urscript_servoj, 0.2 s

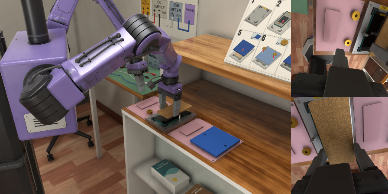R joints 119 -10 42 77 -23 -65 50, 497 54 70, 0 -1 -100, 42 -91 1, 69. L joints 156 21 5 129 -8 -26 40, 418 208 106, 12 -25 -96, 41 -87 28, 0. Torso joints 700. Base. Camera 154 -894 654, 22 86 -46, 97 -26 -2
servoj([2.0796, -0.1770, 0.7405, 1.3433, -0.3954, -1.1304, 0.8761]) # right
rq_move(67) # right
servoj([2.7249, 0.3584, 0.0787, 2.2505, -0.1411, -0.4492, 0.6978]) # left
rq_move(255) # left
set_torso([0.700])
set_base([0.000, 0.000, 0.0000])

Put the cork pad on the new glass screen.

servoj([2.0382, -0.2279, 0.7329, 1.3141, -0.4114, -1.0949, 0.8936]) # right
rq_move(78) # right
servoj([2.7245, 0.3582, 0.0799, 2.2496, -0.1405, -0.4498, 0.6982]) # left
set_base([0.000, 0.000, 0.0001])
